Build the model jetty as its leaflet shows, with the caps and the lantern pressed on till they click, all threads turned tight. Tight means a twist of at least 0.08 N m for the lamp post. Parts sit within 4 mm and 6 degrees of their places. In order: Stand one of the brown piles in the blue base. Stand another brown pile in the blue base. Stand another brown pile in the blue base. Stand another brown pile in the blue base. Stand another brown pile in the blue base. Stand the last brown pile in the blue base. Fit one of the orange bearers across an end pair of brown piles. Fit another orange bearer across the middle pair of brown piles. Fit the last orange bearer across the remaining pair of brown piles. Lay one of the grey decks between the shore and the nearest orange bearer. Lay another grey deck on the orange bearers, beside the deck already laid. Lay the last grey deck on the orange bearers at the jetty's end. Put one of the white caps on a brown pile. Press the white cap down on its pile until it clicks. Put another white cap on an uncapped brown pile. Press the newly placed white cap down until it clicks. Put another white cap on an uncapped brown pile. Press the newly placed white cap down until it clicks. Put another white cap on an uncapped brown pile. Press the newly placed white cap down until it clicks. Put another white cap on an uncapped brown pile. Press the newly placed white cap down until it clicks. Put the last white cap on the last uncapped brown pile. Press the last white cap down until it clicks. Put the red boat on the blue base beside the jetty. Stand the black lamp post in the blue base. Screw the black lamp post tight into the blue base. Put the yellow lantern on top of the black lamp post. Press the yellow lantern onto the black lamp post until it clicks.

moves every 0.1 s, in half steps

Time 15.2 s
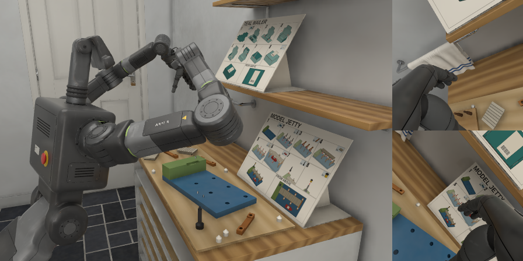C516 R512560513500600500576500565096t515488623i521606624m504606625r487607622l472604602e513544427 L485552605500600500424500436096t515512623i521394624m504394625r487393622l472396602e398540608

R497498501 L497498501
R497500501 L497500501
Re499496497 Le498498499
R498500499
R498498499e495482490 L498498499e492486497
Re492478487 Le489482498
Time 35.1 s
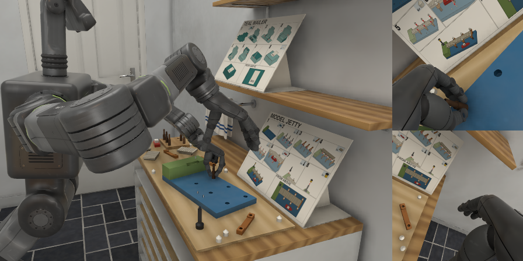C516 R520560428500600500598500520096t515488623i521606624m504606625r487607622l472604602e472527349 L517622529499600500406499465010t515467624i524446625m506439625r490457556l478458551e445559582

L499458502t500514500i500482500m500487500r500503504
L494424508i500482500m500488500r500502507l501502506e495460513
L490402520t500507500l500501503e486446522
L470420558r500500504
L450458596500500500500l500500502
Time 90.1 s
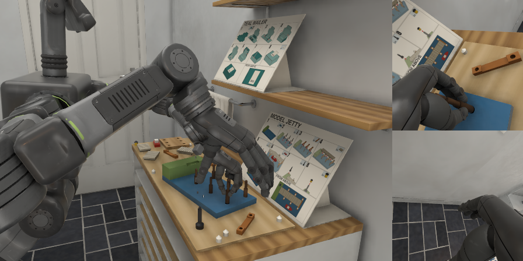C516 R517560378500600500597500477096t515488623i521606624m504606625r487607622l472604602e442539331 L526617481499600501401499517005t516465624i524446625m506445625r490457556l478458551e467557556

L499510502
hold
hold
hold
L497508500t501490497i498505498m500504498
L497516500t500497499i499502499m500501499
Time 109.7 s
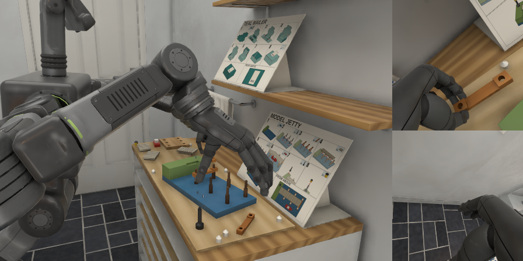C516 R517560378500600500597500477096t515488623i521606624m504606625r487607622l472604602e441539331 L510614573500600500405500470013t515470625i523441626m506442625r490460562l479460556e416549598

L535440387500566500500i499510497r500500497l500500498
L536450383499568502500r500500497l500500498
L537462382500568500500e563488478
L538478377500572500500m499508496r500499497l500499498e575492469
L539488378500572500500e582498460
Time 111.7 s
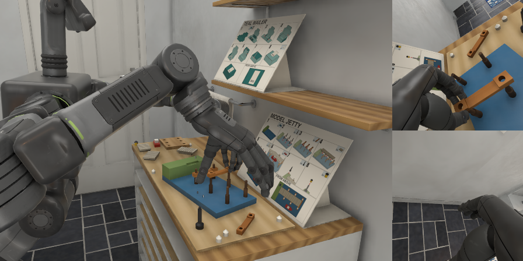C516 R517560378500600500597500477096t515488623i521606624m504606625r487607622l472604602e441539331 L530608510499600499445501583013t515470625i524442626m506443626r490457556l478458551e455553575

L498508503
L499510502500500500500
L497508500
hold
L498500503
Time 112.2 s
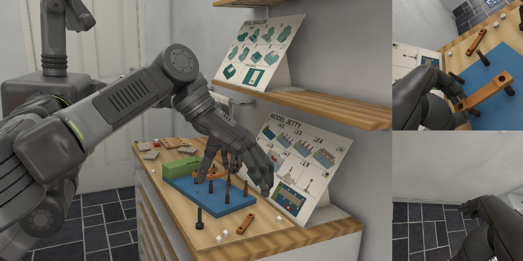C516 R517560378500600500597500477096t515488623i521606624m504606625r487607622l472604602e441539331 L530611510499600499445500584013t515470625i524442626m506443626r490457556l478458551e455555574

hold
L499498502
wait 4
L496496502
hold
hold
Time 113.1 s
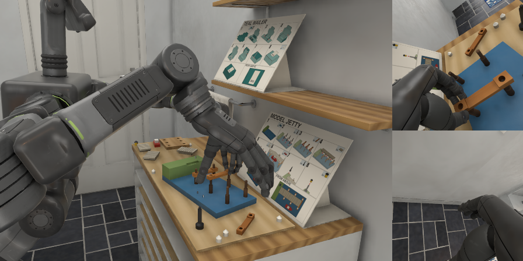C516 R517560378500600500597500477096t515488623i521606624m504606625r487607622l472604602e441539331 L530611510499600499445500584013t515470625i524442626m506443626r490457556l478458551e455555574

L498498503
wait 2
L499510502
L499522502
L497530500
L497528500
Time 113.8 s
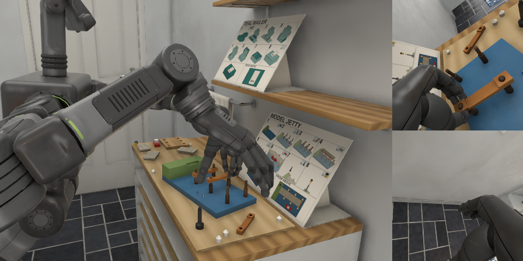C516 R517560378500600500597500477096t515488623i521606624m504606625r487607622l472604602e441539331 L530614510499600499445500584013t515470625i524442626m506443626r490457556l478458551e455557574

L496518502
L498506503
hold
hold
Lt501491498i499504499m500504498
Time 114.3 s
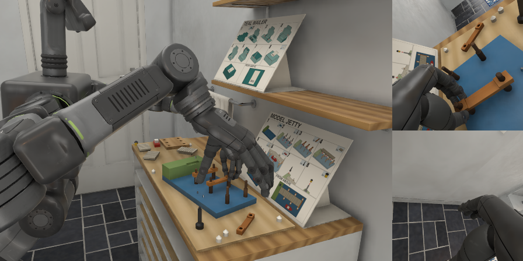C516 R517560378500600500597500477096t515488623i521606624m504606625r487607622l472604602e441539331 L530617510499600499445500584013t515470625i524442626m506443626r490457556l478458551e454558574

L499496502t501500500i500501500m500501500
Lt500501500i500499500m500499500
Lt500501500i500498500m500498500
L497496500t500501500i500497500m500497500
L497492500t500502500i500497500m500497500
L497478500t500507499i500490499m500490499r500502504l500501503
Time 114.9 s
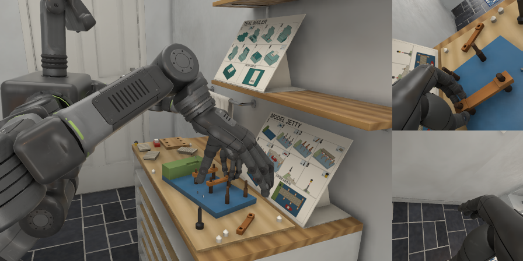C516 R517560378500600500597500477096t515488623i521606624m504606625r487607622l472604602e441539331 L530616510499600499445500584019t515473625i524439626m507439626r490457556l478458551e454558574

L500462497500498500500t500511499i500486499m500486499
L509444469500490500500i500486500m500486500r500502507l501502506e516464490
L518438435500480500500t500505500e532454472
L525462400501470498500r500500504l500500503
L530500384501464498500r500500502l500500502
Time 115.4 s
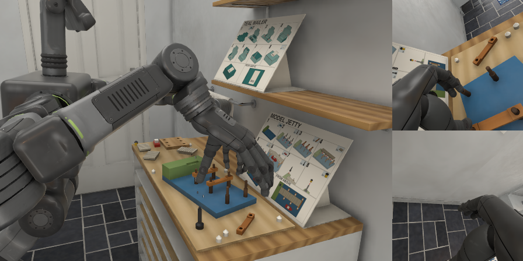C516 R517560378500600500597500477096t515488623i521606624m504606625r487607622l472604602e441539331 L533606500499600499436500577045t515483624i524423626m507424626r490459563l479460557e460550569

L531536379501462498500r500500502l500500502
L530556387501462498500r500500502
L528568393501464498500e547526397
L524566404500470497500r500501501e538530400
L518550428500478497500
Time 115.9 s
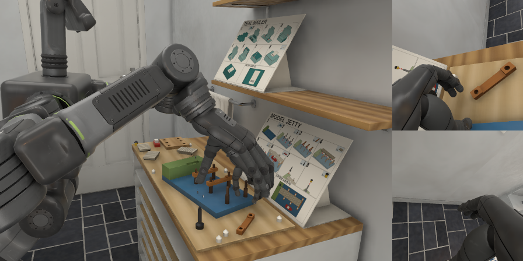C516 R517560378500600500597500477096t515488623i521606624m504606625r487607622l472604602e442539331 L541618472500600500416500554045t515483624i524423626m507424626r490459566l478460559e472554546

L511536453500484500500
L506518479500490500500
hold
hold
hold
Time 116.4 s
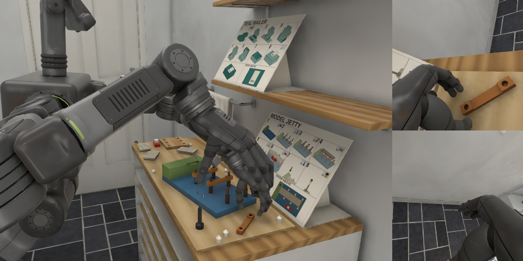C516 R517560378500600500597500477096t515488623i521606624m504606625r487607622l472604602e442539331 L543623465500600500412500548045t515483624i524423626m507424626r490460566l478460559e474557538

hold
L498510503t500495500i500507500m500506500
L498524503
L498530503t500495500i500507500m500506500
L499524502t500496500i500507500m500506500
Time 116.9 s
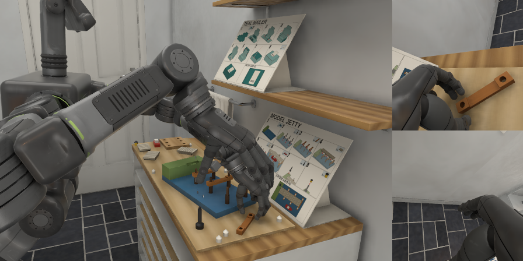C516 R517560378500600500597500477096t515488623i521606624m504606625r487607622l472604602e442539331 L543628466500600500412500548033t515479624i524430626m507430626r490460566l478460559e474560538

L497512500t500496500i500507500m500506500
Lt500496500i500507500m500506500
L497498500t500495500i499508500m500506500
Lt499495500i499507500m500506500
Lt499495500i500508499m500506500
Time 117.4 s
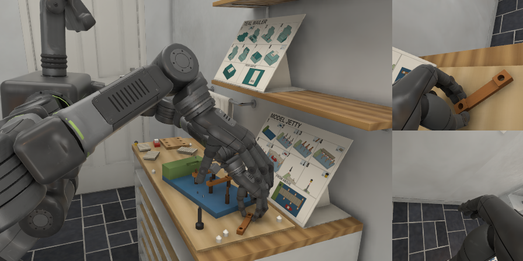C516 R517560378500600500597500477096t515488623i521606624m504606625r487607622l472604602e442539331 L542629465500600500412500548018t515472625i524440626m507439626r490460566l478460559e474561537

Lt500495500i500508499m500506500
Lt500499500i500503499m500506500
L499496502t501495499i499504499m500502499
L498484503500502500500t501489497i498505498m499504497r500499498l501500499
L498466509500504500500t502483495i498507497m499505496r500500497l501500497
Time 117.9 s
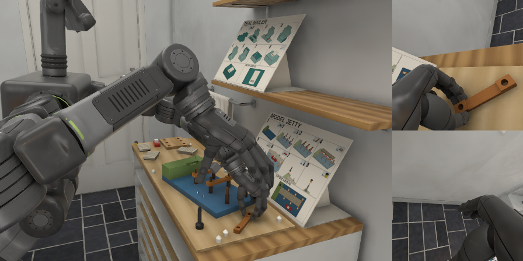C516 R517560378500600500597500477096t515488623i521606624m504606625r487607622l472604602e442539331 L542628466500600500413500549014t515472625i524443626m506442625r490460565l479460559e474560537

L499440530500514500500t502483495i498508497m499506497
L497422556500526500500t502483495i498510497m500507497r500500497e491454557
L499412583500536500500r500500497l500500498
L497414594500544500500l500500498
L498428600499546502500r500500497l500500498
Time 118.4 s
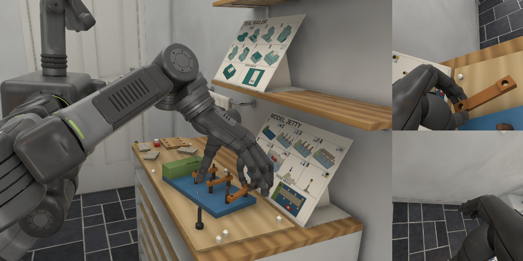C516 R517560378500600500597500477096t515488623i521606624m504606625r487607622l472604602e442539331 L542611480500600501426499567013t515471624i524443626m507442625r490460561l479460555e470551551

L499444593497544500500l500499498
L498480564498530499500
L498512529500516500500r500499498l500499498
L498520506
L499508502
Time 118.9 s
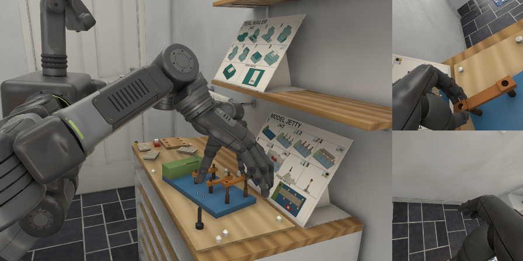C516 R517560378500600500597500477096t515488623i521606624m504606625r487607622l472604602e441539331 L542608492500600500442500582013t515471624i524443626m507442625r490459558l478459552e467553558

Lr499499498l500499499
hold
hold
L500498500493494505500r500498499l500500499
L503500500487490510500
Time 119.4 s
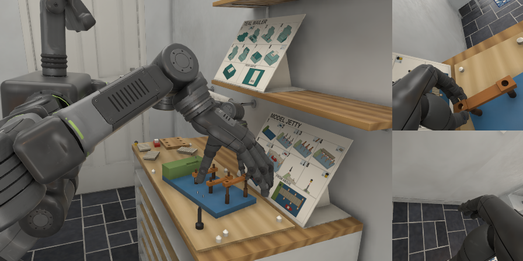C516 R517560378500600500597500477096t515488623i521606624m504606625r487607622l472604602e441539331 L543607492498600498440501580013t515471624i524443626m507442625r490458556l478458551e467554558

hold
L499498502495498503500
hold
hold
hold
L499500502
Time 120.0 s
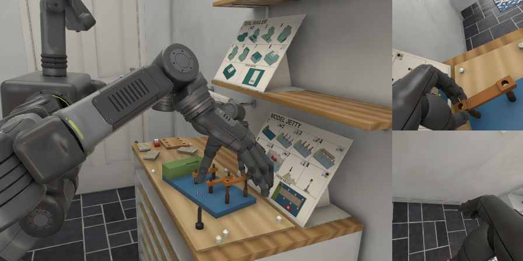C516 R517560378500600500597500477096t515488623i521606624m504606625r487607622l472604602e441539331 L543607492495600494439502579013t515471624i524443626m507442625r490457556l478458551e467555557

L499502502
L499508502
L497514500
L497514500
L499508502
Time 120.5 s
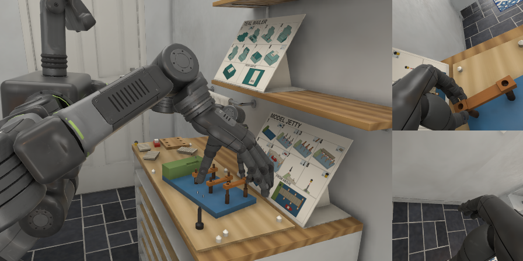C516 R517560378500600500597500477096t515488623i521606624m504606625r487607622l472604602e441539331 L543610492495600494439502579013t515471624i524443626m507442625r490457556l478458551e467556557

hold
hold
hold
L497508500
L496520502e502504497
L496530502
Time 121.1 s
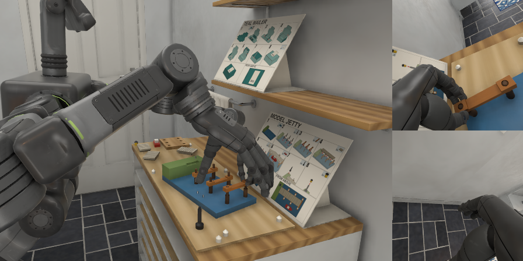C516 R517560378500600500597500477096t515488623i521606624m504606625r487607622l472604602e441539331 L543614492495600494439502579013t515471624i524443626m507442625r490457556l478458551e467557557

L499528502
L497518500
L499506502
hold
Lt501484496
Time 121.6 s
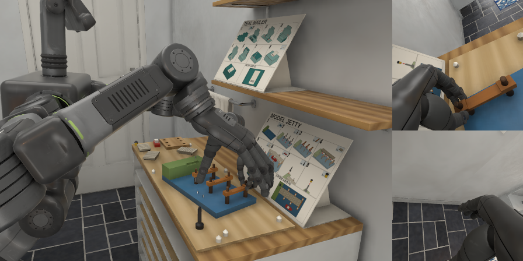C516 R517560378500600500597500477096t515488623i521606624m504606625r487607622l472604602e441539331 L543617492495600494439502579013t515471624i524443626m507442625r490457556l478458551e467559556

hold
Lt500492498i499505498m500503499
L499498502t501500500i500499500m500500501
Lt500501500m500499500
Lt500501500i500498500m500498500
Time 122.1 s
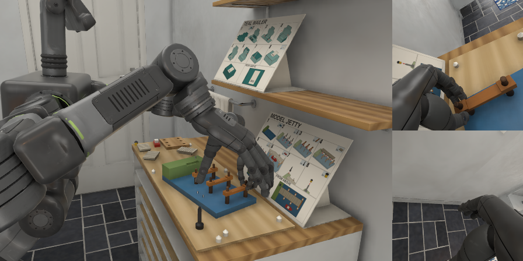C516 R517560378500600500597500477096t515488623i521606624m504606625r487607622l472604602e442539331 L543617492495600494439502579016t514473625i524442627m507441626r490457556l478458551e467559556

L497496500t500502500i500498500m500498499
L497494500t500502500i500497500m500497500
L499484502t501507499i499489499m500491499r500502504l500501503
L498468503t501512500i500484499m500486500r500501504
L484452518500494500500t501516500i500481499m500482500r500502507l501502506
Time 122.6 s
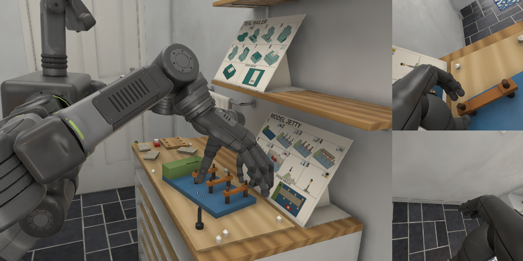C516 R517560378500600500597500477096t515488623i521606624m504606625r487607622l472604602e441539331 L543613492495600494439502579037t515481624i523429626m507429625r490458559l478459553e467558557

L460442545500488500500t500517500i500482500m499482500l501501503
L437448578500480500500t500518500i500482500m499482500r500500504e443460595
L419464597500476500500t500512500m500487500r500500502l500500502e422464606
L412484606502472501500t500505500m500492500r500500502e406472604
L409494607502472501500e399482594
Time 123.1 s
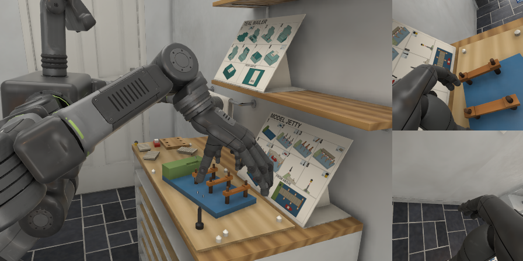C516 R517560378500600500597500477096t515488623i521606624m504606625r487607622l472604602e442539331 L526604513497600494425502566077t515500625i523408626m506408625r490459564l478460558e452550578

L409498607502472501500t500498500r500500502l500500502e391486585
L410500605501472498500r500501501e384490574
L411500608503472500500l501500501e380492563
L409504607502472501500l501500501e374488554
L411504608502472501500
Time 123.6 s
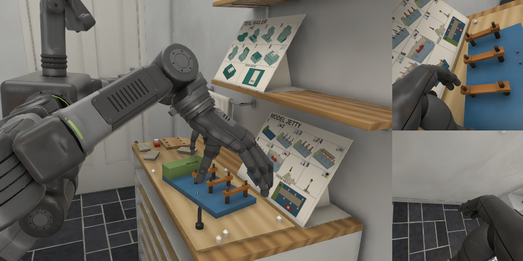C516 R517560378500600500597500477096t515488623i521606624m504606625r487607622l472604602e441539331 L504605539499600495411502545076t515499625i523408626m506408625r490460566l479460559e423547596

L412502606502474501500
L412506606502472501500
L411510608502472501500
L412514606502472501500
L412520606502472501500
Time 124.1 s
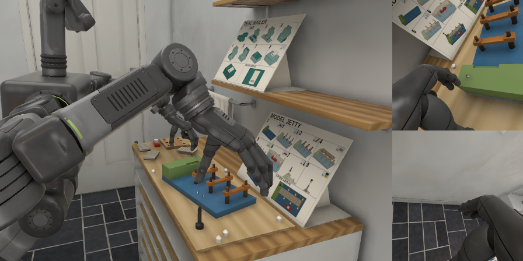C516 R517560378500600500597500477096t515488623i521606624m504606625r487607622l472604602e441539331 L484607563500600496403501525076t515499625i523408626m506408625r490460566l479461560e390544600

L414522603502474501500
L414526603503474502500
L416526604504472501500e407484473
L416526604503472500500e412486469
L415524606502472501500e423490468
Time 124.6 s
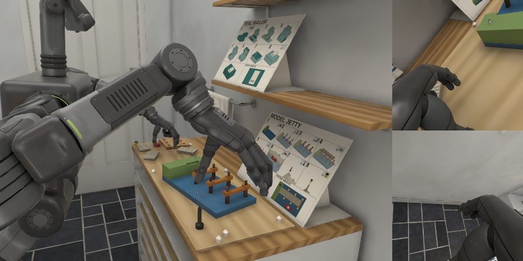C516 R517559378500600500597500477096t515488623i521606624m504606625r487607622l472604602e441539331 L461614591501600498400501500076t515499625i523408626m506408625r490460566l479461560e365540595

L414524603502472501500
L416526604502472501500
L416526604502472501500
L418524601503474502500
L420524600503474502500e469506481
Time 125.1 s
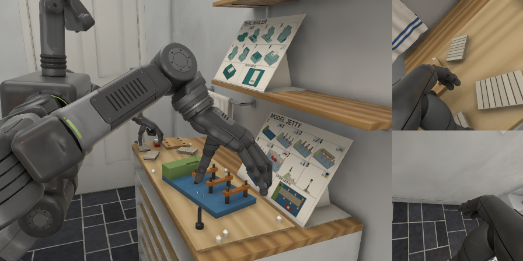C516 R517559378500600500597500477096t515488623i521606624m504606625r487607622l472604602e441539331 L440620617500600499403500476076t515499625i523408626m506408625r490460566l479461560e352537588

L433518582502478501500
L453514560502484501500
L473508535502492501500
L492502514
hold
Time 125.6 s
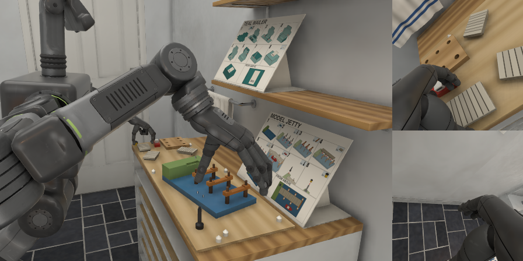C516 R517559379500600500597500477096t515488623i521606624m504606625r487607622l472604602e442539331 L431623628500600500406500467076t515499625i523408626m506408625r490460566l479461560e349539586

hold
hold
hold
L504500498500498500500
L507500498
hold
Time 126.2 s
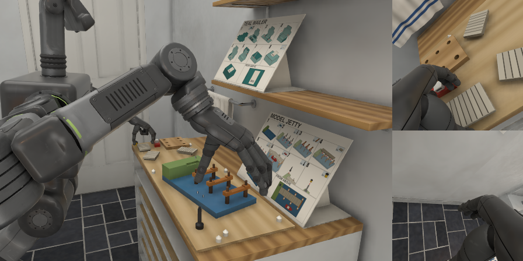C516 R517559379500600500597500477096t515488623i521606624m504606625r487607622l472604602e442539331 L431623627500600500406500466076t515499625i523408626m506408625r490460566l479461560e349539586

hold
hold
L501516498500502500500t500497500i500503500m500504500
L500530497t500496500i500504500m500505500
L501532498m500505500
L501520498t500496500i500504500m500505500
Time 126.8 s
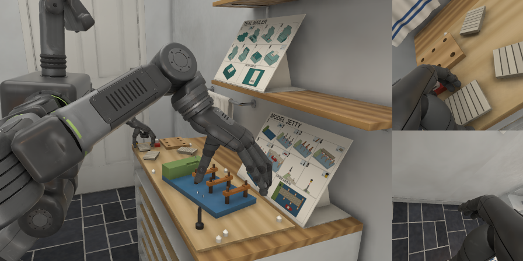C516 R517559379500600500597500477096t515488623i521606624m504606625r487607622l472604602e442539331 L431627627500600500406500467069t515496625i523411626m506412625r490460566l479461560e351540587

L503510500t500496500i500504500m500505500
Li500504500m500505500
Lt500496500i500504500m500505500
Lt500496500i500504500m500505500
Li500504500m500505500
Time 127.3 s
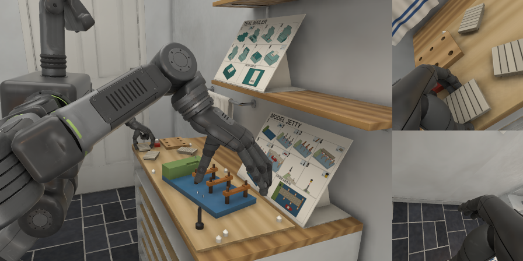C516 R517559379500600500597500477096t515488623i521606624m504606625r487607622l472604602e442539331 L431629627500600500406500467058t515491625i523417626m506419625r490460566l479461560e351540587

Lt500501500i500505500m500502500
Li500505500m500500499
Li500501500m500499500
Lt500492499i500501499m500504499l500500499
L501496498t501485499i500504499m500507499r500500497l500500497
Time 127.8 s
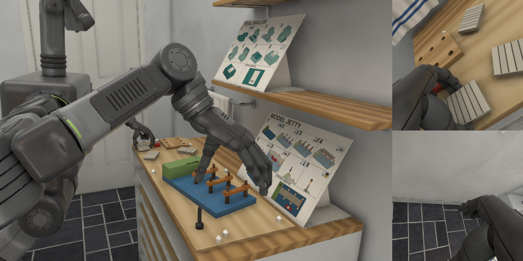C516 R517559379500600500597500477096t515488623i521606624m504606625r487607622l472604602e441539331 L431629627500600500406500467056t515491625i524420626m506420625r490460566l479460560e351540587

L502482497t501480498i499507499m500509498
L509464492t501483498i499508499m500509498r500500497
L531452463502498501500t501482498i499510499m500511498r500500497l501499498e494474495
L554448431502494501500l501499498e504470501
L572456404499492502500r500500497l501499498e512482507
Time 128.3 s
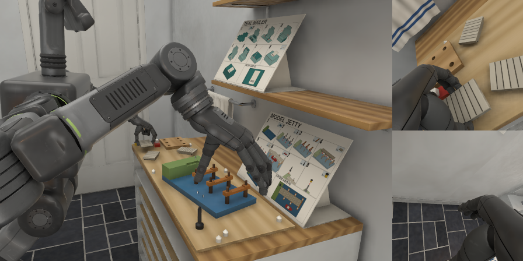C516 R517559379500600500597500477096t515488623i521606624m504606625r487607622l472604602e441539331 L434622623500600500406500466053t516489624i523421625m506421625r490460562l479460556e350536587

L580466395497490500500r500500497l500500498e520506513
L585472391500490500500e530522521
L585472391501490498500r500499497l500500498e545526527
L584474393500490500500e564526535
L585474391498490499500e583524540
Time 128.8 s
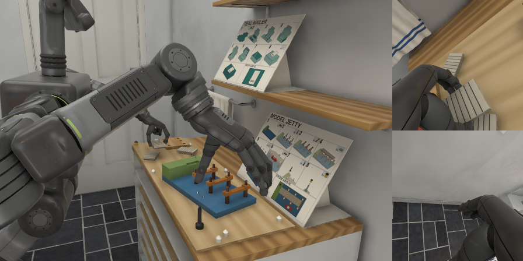C516 R517559378500600500597500477096t515488623i521606624m504606625r487607622l472604602e441539331 L456613594499600500409500459053t516489624i523421625m506421625r490460558l479459553e360540592

L584476393498490499500t500482498r499499499l500499498e603522540
L583478390500490500500
L583478390499490502500
L585478391500490500500r500498499
L585478391500492500500
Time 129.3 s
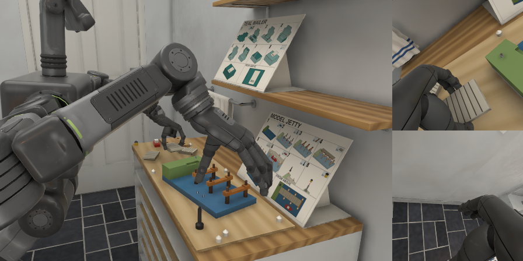C516 R517559378500600500597500477096t515488623i521606624m504606625r487607622l472604602e441539331 L476608567500600500413500451053t515489624i523421625m506421625r490458556l478458551e391544600

L582480392500492500500e669506488
L582482389499490502500e674502469
L581488390500490500500e667502452
L576506397500492500500e648512441
L569524409500494500500e626518436
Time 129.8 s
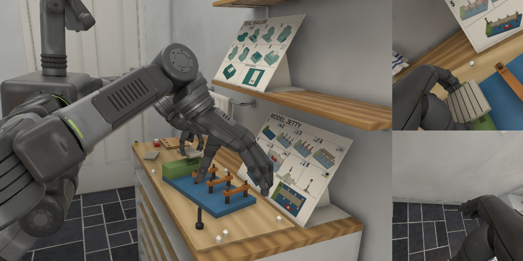C516 R517560378500600500597500477096t515488623i521606624m504606625r487607622l472604602e441539331 L496605541499600500417500444053t515489624i523421625m506421625r490457556l478458551e431546592

L545538439498496499500
L519540472
L501524496
L498508503
hold
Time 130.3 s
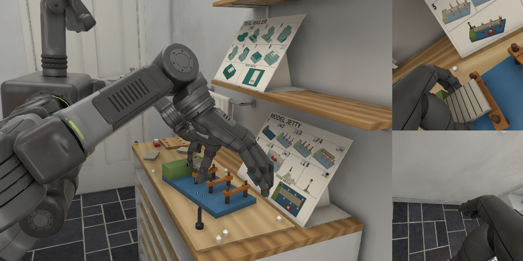C516 R517560378500600500597500477096t515488623i521606624m504606625r487607622l472604602e442539331 L502612533500600500418499443053t515489624i523421625m506421625r490457556l478458551e442550586

hold
hold
hold
hold
L495498503
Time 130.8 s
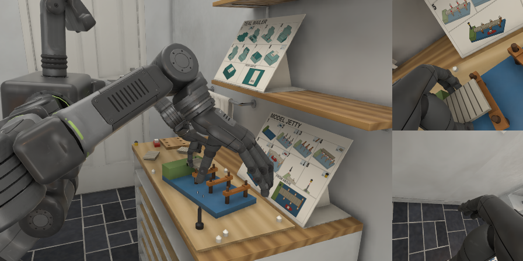C516 R517560378500600500597500477096t515488623i521606624m504606625r487607622l472604602e442539331 L502612533500600500418500443053t515489624i523421625m506421625r490457556l478458551e442550586

L495498503500498500500
hold
hold
L499500502503502502500
L502502501506504502500
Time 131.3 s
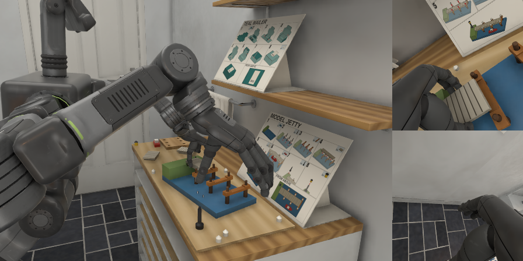C516 R517560378500600500597500477096t515488623i521606624m504606625r487607622l472604602e442539331 L502613533499600501418500443053t515489624i523421625m506421625r490457556l478458551e442550586

L502508501
L500514500
L497516500
L497514500
hold
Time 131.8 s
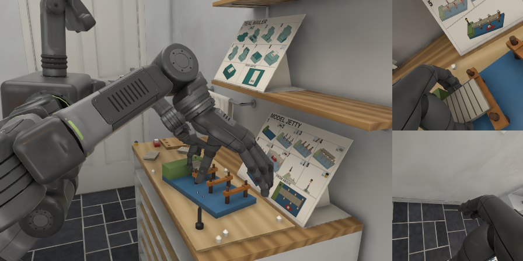C516 R517560378500600500597500477096t515488623i521606624m504606625r487607622l472604602e442539331 L502616533499600502417500444053t515489624i523421625m506421625r490457556l478458551e443552585

L499502502
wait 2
Lt501491500i500504500m500505499
L499498502t501500500i500500501m500501500
Lt500501500i500499500m500499500
Lt500501500i500498500m500498500
L499496502t500501500i500498499m500497500
L499492502t500502500i500497500m500497500
L499476502t500507500i500491500m500491500r500501504l500501503
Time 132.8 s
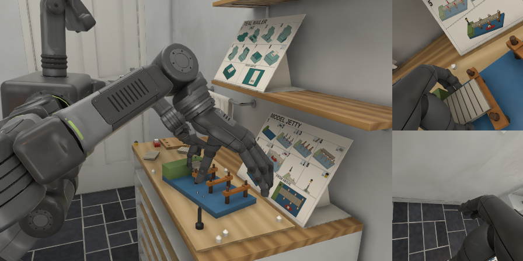C516 R517560378500600500597500477096t515488623i521606624m504606625r487607622l472604602e442539331 L502615533499600502417500444059t516492625i524418625m507418625r490457556l478458551e442552585

L498462509500498500500t499508500i500490500m500489500
L491458547500490500500t499506500i500492500r500502507l501502506e469470524
L483464590500482500500t500502500m500496500l500501504
L476478626498476499500r500500504l500500503
L473494639498474499500r500500502l500500502
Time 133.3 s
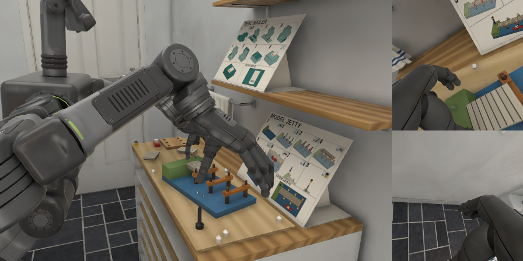C516 R517560378500600500597500477096t515488623i521606624m504606625r487607622l472604602e442539331 L500608544499600502422500437076t515499625i524408625m507408625r490459563l478460557e432547592

L472508643498472499500r500500502
L474518640500472500500e414492529
L474524640500472500500r500500502l501500501
L475526636500472500500
L474534637500472500500l500500501
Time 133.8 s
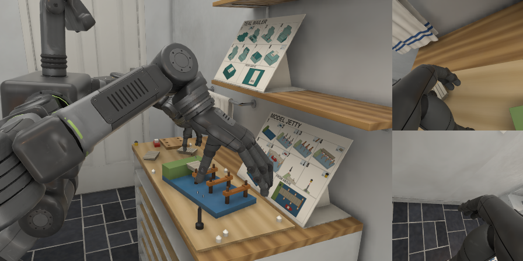C516 R517560378500600500597500477096t515488623i521606624m504606625r487607622l472604602e441539331 L493612582498600501441500419076t515499625i524408625m507408625r490459566l479460559e411546599

L475536636500474497500r500501500
L476540631500474497500
L478538620501476498500
L484530592501482498500
L488520561501488498500
